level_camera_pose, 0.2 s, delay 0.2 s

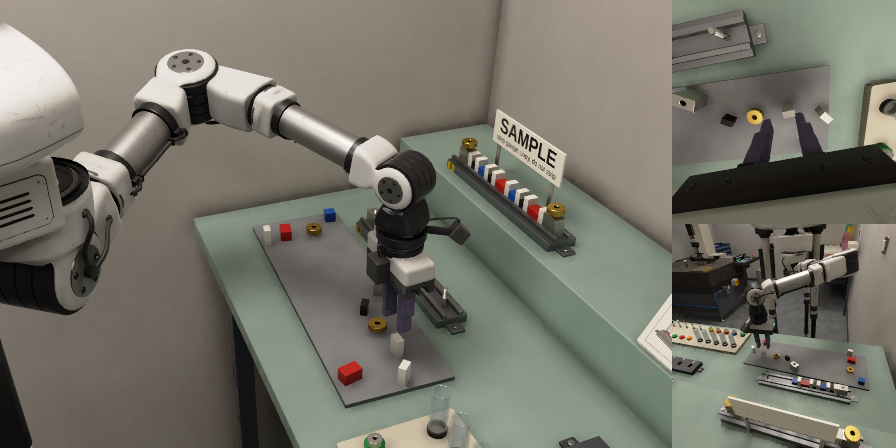R 96 676 857, 1 100 0, 43 0 -90, 32. Base. Camera 751, 1 52 85, 100 -1 0
R524669464501600500543500410032 B500500500

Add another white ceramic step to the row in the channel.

R523672462501600500543500410032
